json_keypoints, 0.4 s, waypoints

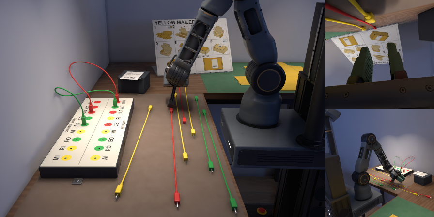R 367 -174 67, 6 -89 -45, 100 5 3, 28. Base. Camera 373 971 442, 4 -92 -40, -100 -4 0
{"arm": {"points": [360.5, -67.1, 121.7, 343.4, -174.9, 66.5, 391.1, -172.6, 67.7]}, "base": [0.0, 0.0, 0.000]}

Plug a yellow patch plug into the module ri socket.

{"arm": {"points": [357.4, -72.5, 83.3, 340.2, -180.2, 27.9, 387.8, -177.9, 29.1]}}
